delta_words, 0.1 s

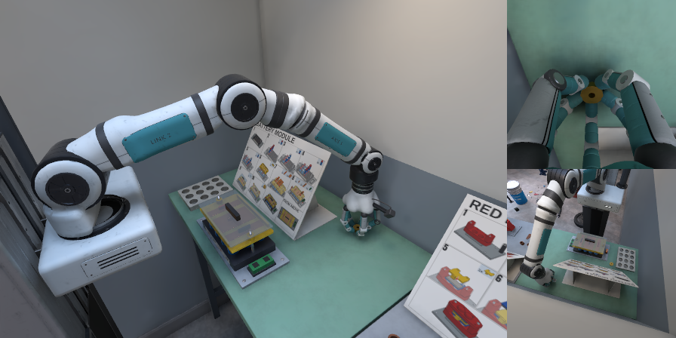R 275 640 697, 0 100 1, -92 0 39, 24, tips 0 -20 146, 20 -6 146, 12 16 146, -12 16 146, -18 -6 146. Base. Camera 656, -5 49 87, 100 10 0

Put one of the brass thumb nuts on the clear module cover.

R left 2 up 14 near 2 tipaway 0 close 15t500513493i482505490m488485490r510486490l518506489 B500500500
